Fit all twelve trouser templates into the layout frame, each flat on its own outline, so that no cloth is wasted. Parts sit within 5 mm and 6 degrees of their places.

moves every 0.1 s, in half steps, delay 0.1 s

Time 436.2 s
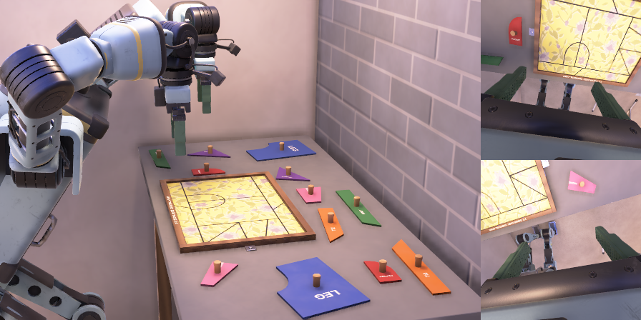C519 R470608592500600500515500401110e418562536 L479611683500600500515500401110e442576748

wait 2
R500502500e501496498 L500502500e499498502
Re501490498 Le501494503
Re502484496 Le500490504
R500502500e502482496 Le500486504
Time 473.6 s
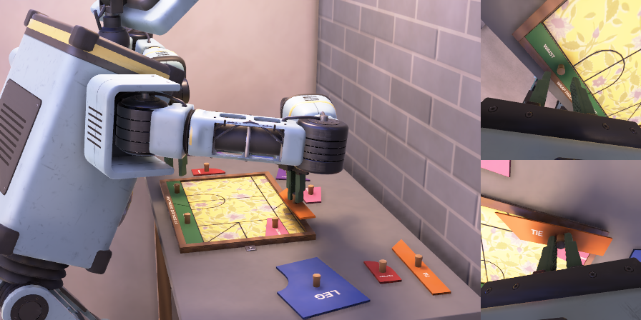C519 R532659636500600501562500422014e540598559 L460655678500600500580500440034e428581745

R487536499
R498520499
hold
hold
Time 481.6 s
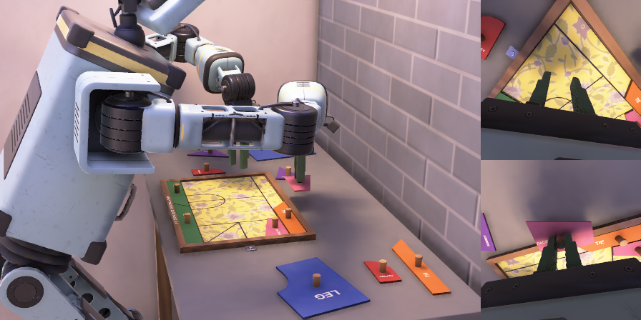C519 R535654660501600501514501401014e530598585 L509655697500600499569499427034e460582755

R433502399 L595502567503492499500
R433502399 L592502564503492499500e523500482
R433502399 L587504560501492498500
R436502402499498502500 L577506553501494498500
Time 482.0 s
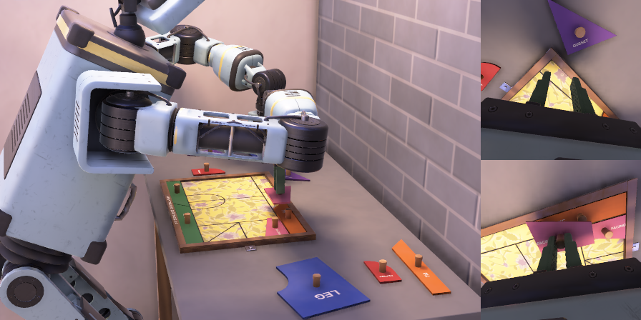C519 R521654638501600501514501401014e532600564 L528656711500600500573500432034e464583752

R441508411e490502422 L562512544500496500500
R448516423 L546518531
R462526442 L529522519
R478538466 L514514508
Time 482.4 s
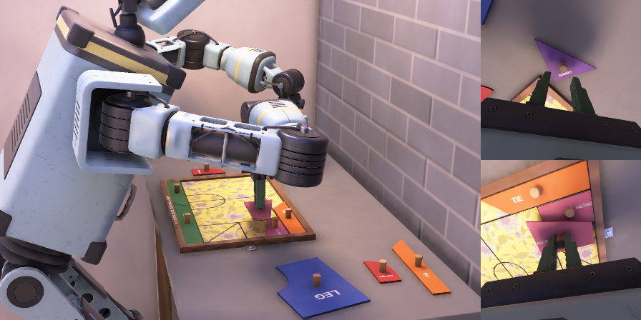C519 R511659624501600501515501401014e529601549 L537659717500600500574500433034e469587749

R490538487
R497522497
hold
hold
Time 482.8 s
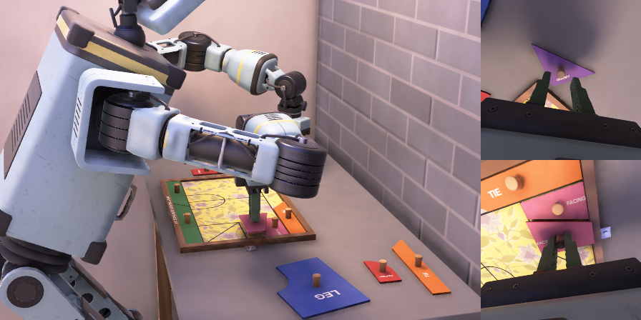C519 R511663623500600501515501401014e528604547 L537660717500600500574500432034e469587748

R497508503 L500518500
R494514504 L500538500
R495516502 L498546499
R499512502 L500538500
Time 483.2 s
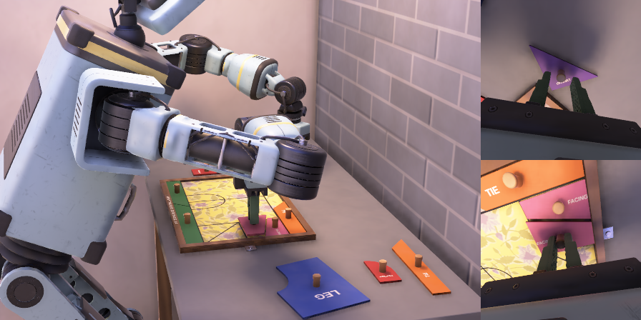C519 R510665623500600501515501401014e528606548 L537667717500600500574500432034e469590748

R503508499 L500522500
R504506500
L500500500
hold
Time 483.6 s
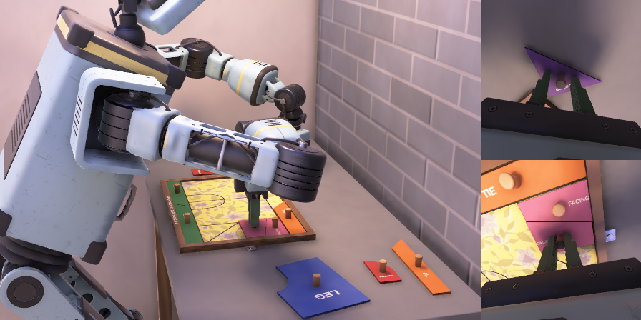C519 R510666623500600501515501401014e528607548 L537669717500600500574500432034e470592748

hold
R500502500500500500520 L500500500500500500466
hold
hold
hold
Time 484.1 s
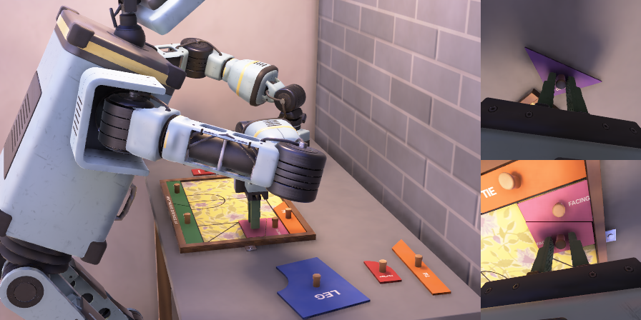C519 R510667623500600501515501401034e528607548 L537669717500600500574500432015e470592748

hold
hold
R503484499 L500486500
R506458496 L499460497
R525446487 L495442482500496500500
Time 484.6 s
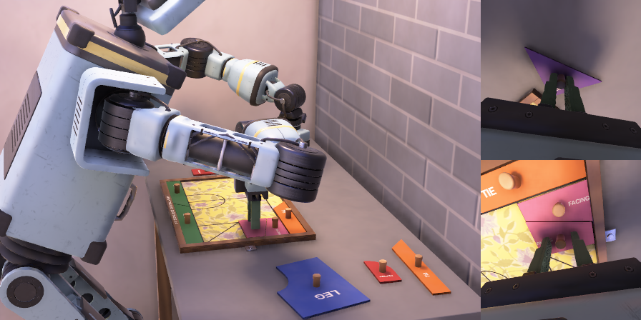C519 R511664623500600501515501401034e528605547 L537667717500600500574500432014e469590748

R554456471500502500500e494462458 L483438458500492500500
R582472457500506500500 L474454430500480500500e505466493
R598486449500510500500 L466472407500460500500e513470484
R602498446499512502500 L461492398500444500500
